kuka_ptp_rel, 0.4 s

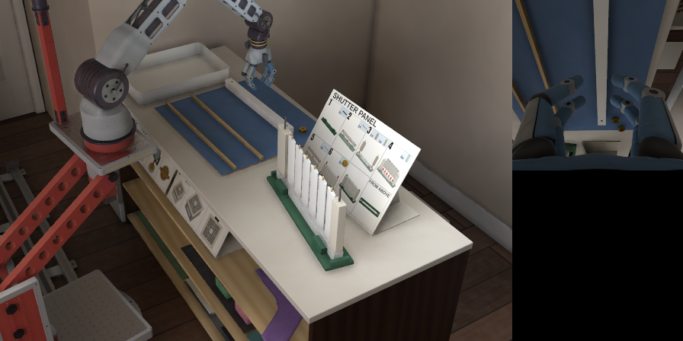R joints -3 49 85 0 46 10, 880 35 138, -1 -1 -100, 99 -12 -1, 40, tips 18 -28 146, 18 28 147, -18 28 146, -18 -28 146. Torso joints 494. Base. Camera -586 -1760 1404, 51 63 -58, 78 -63 0

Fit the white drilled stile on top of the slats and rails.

PTP_REL {A1 -1.33, A2 4.04, A3 -2.67, A4 0.27, A5 -1.07, A6 0.92}
GRIP(40.0)
